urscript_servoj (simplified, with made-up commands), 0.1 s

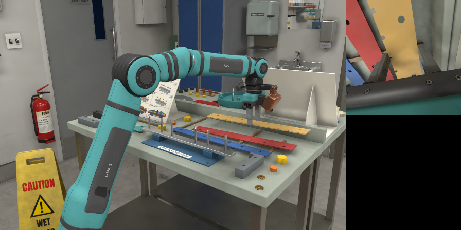R joints 26 21 78 -2 81 79, 782 -368 63, -2 -4 -100, 97 -26 -1, 57. Base. Camera -461 -635 477, 85 44 -30, 46 -89 -3
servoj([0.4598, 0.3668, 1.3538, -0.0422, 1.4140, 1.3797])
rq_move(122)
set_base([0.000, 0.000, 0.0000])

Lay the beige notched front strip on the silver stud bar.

servoj([0.4486, 0.2913, 1.3597, -0.0420, 1.4854, 1.3878])
rq_move(145)
set_base([0.000, 0.000, -0.0001])
